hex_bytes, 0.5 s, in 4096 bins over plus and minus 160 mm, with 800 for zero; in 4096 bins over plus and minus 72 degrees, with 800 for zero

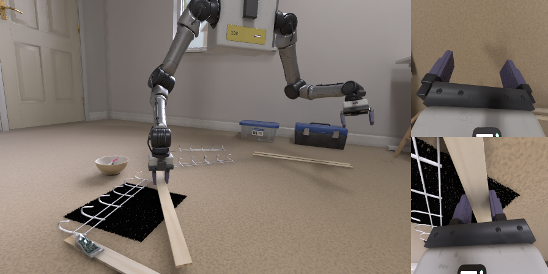R -165 352 826, -1 100 3, 95 0 32, 36. L 697 100 979, -5 85 -52, -86 23 45, 94. Base. Camera 412, 1 20 98, 100 -5 0

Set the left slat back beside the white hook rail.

7417BC5FF8018887F2FDD800800800800800800000800800800
